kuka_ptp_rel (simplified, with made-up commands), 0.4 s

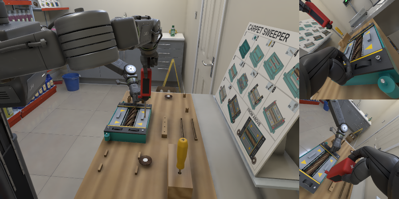R joints 106 26 -100 93 113 -51 -14, 509 29 302, 0 0 -100, 25 97 0, 35, tips 9 14 104, 20 62 105, 5 63 106, -9 36 47, -18 35 43. L joints 59 61 -86 84 143 -48 -95, 483 226 59, 5 -33 -94, -16 93 -34, 0, tips 14 -35 89, 17 -44 91, 6 -36 59, -9 -34 52, -18 -33 47. Torso joints 812. Base. Camera 396 -694 548, 16 88 -44, 99 -17 1

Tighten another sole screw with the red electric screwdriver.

R: PTP_REL {A1 5.31, A2 -14.07, A3 -5.51, A4 -7.77, A5 -9.42, A6 3.52, A7 28.40}
R: GRIP(20.4)
L: GRIP(0.4)
